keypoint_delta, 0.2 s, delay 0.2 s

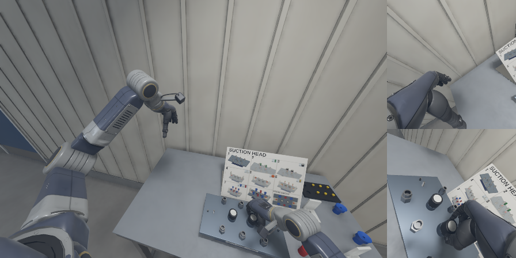R 266 648 274, 0 100 0, -33 0 94, 19, tips 12 23 124, 15 69 125, 7 45 62, -10 43 56, -22 42 51. L -102 300 484, 0 100 0, -25 0 -97, 96, tips 15 12 123, 21 -106 124, 4 -106 125, -13 -107 122, -28 -104 102. Base. Camera 767, 0 54 84, 100 0 0

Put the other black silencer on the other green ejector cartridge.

R501500501475500516524500486t504519495i503480494m500499501r500500500l501499501 L500500500501500500501500500 B500500500
